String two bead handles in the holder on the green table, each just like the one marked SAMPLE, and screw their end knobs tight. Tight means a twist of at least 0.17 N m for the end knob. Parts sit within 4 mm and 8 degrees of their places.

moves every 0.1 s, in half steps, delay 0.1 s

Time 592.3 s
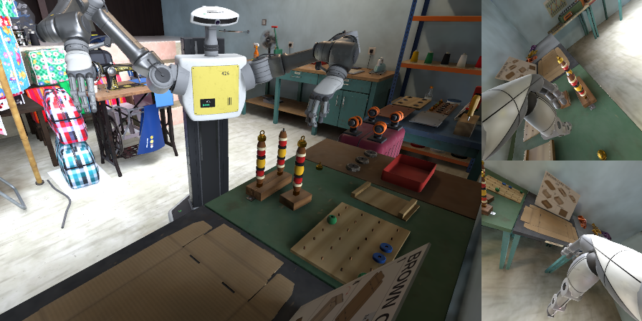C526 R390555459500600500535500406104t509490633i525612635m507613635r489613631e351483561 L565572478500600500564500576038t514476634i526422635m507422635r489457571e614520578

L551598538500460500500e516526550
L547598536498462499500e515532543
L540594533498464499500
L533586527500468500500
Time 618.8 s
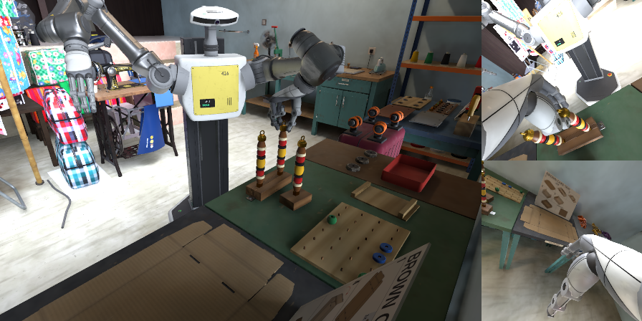C526 R390555459500600500535500406104t509490633i525612635m507613635r489613631e351483561 L536573465500600500577500437018t516467634i526434635m507433635r489453560e583529526

L505500504499394502500t500501500i500499500m500499500e574480578
L503498504497386501500i500498500m500498500
L501496503497384501500t500503500i500496500m500497500e558452592
L500496504496384503500i500497500
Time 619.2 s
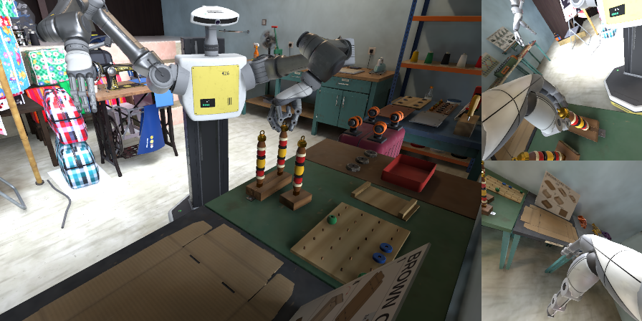C526 R390555459500600500535500406104t509490633i525612635m507613635r489613631e351483561 L537573465502600501600498509022t515469634i526431635m507430635r489453560e596524540

L501496503496390503500t500501500i500497500r500501503
L501496503496402503500m500499500r500501505e498420559
L500498504497410501500r500501506
L498496504496412500500t500501500r500501506
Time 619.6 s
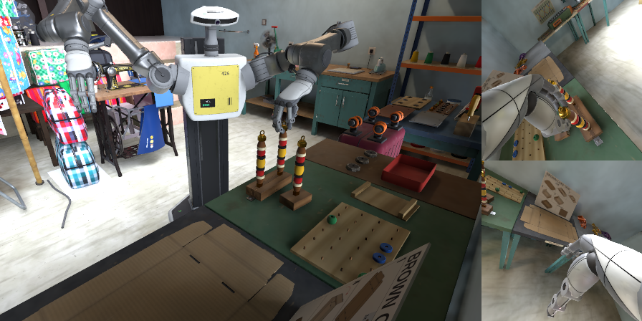C526 R390555459500600500535500406104t509490633i525612635m507613635r489613631e351483561 L537573465501600502567498574027t515471634i526428635m507428635r489454564e601511554

L498498504496412500500t500501500r500501505
L500498504497408501500r500502504
L501498503497398501500r500502503
L500498500498388499500
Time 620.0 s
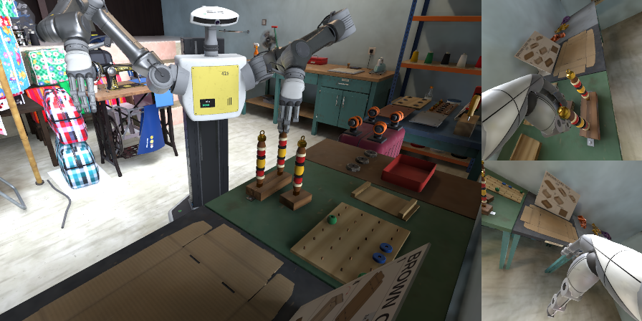C526 R390555459500600500535500406104t509490633i525612635m507613635r489613631e351483561 L537573465500600501509499600028t515471634i526428635m507428635r489456570e596501557

L497496501499384497500
L499496502499384497500e412464429
L499496502499384497500
L501498503500384496500e395472427
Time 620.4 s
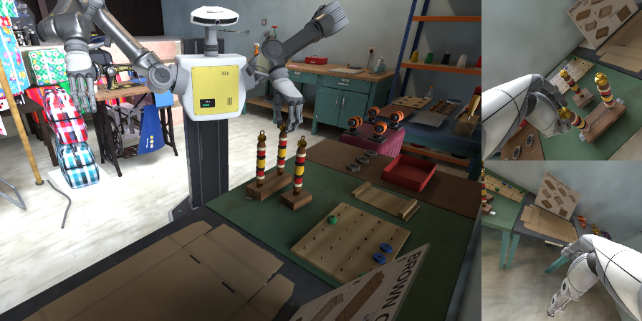C526 R390555459500600500535500406104t509490633i525612635m507613635r489613631e351483561 L537573465498600501442498581028t515471634i526428635m507428635r489457571e585496546

L501498503502384496500
L501496503502386496500
L500498504502386496500e403500444
L498498504502406496500e405490458
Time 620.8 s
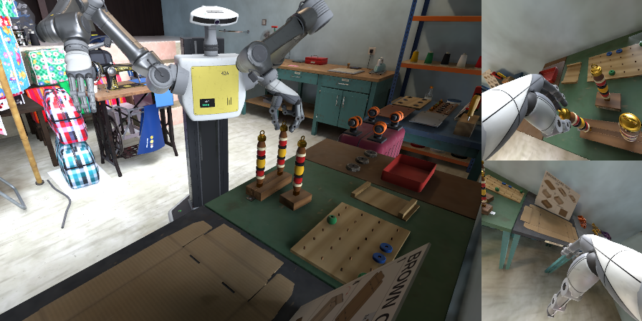C526 R390555459500600500535500406104t509490633i525612635m507613635r489613631e351482561 L537573465498600500401499513028t515472634i526428635m507428635r489457571e566492534

L496496503502448496500
hold
hold
L505500504500500500500
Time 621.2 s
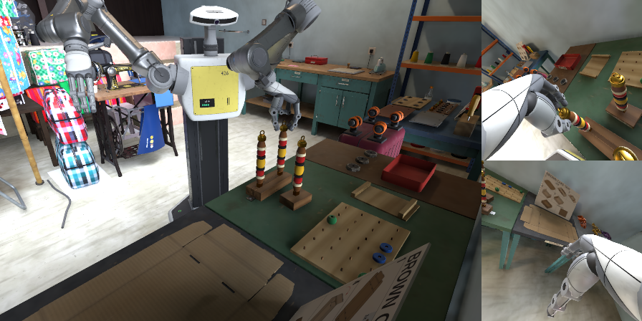C526 R389555459500600500535500406104t509490633i525612635m507613635r489613631e351482561 L536573465500600500405500470028t515472634i526428635m507428635r489457571e554490529

hold
Lt500497500i500503500m500502500
Lt501495500i500505500m500504500
hold
